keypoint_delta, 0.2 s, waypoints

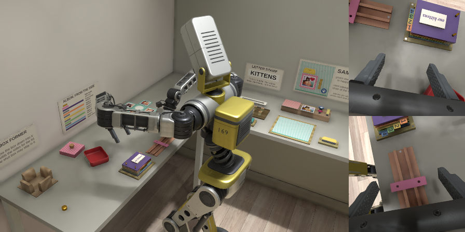R -48 925 1411, -32 82 -47, -83 -1 55, 107. L -234 905 1335, 44 86 -25, -51 0 -86, 76. Base. Camera 1007, 1 50 86, 100 -3 0

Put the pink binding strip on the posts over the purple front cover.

R502502499504499500502500497 L497500503498501501498501501 B500500500
